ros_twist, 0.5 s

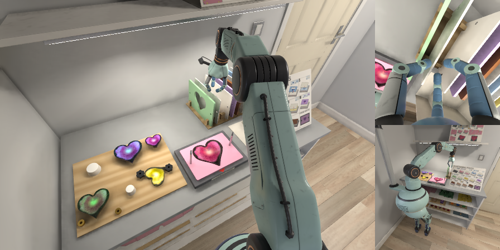R 640 -275 1060, 17 1 -99, 5 -100 0, 28, tips 0 -22 146, 19 11 147, -19 11 147. Base. Head -27 46. Camera 41 174 1561, 62 -31 -72, -45 -89 0

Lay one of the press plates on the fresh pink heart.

twist: {linear: {x: 0.063, y: 0.006, z: -0.067}, angular: {x: 0.00, y: 0.00, z: 0.00}}
gripper: {position: 0.028}
thumb: {thumb_x: 0.000, thumb_y: 0.000, thumb_z: 0.000}
index: {index_x: 0.000, index_y: 0.000, index_z: 0.000}
middle: {middle_x: 0.000, middle_y: 0.000, middle_z: 0.000}
cmd_vel: {linear: {x: 0.000, y: 0.000}, angular: {z: 0.000}}
head: {pan: 0.00, tilt: 0.00}
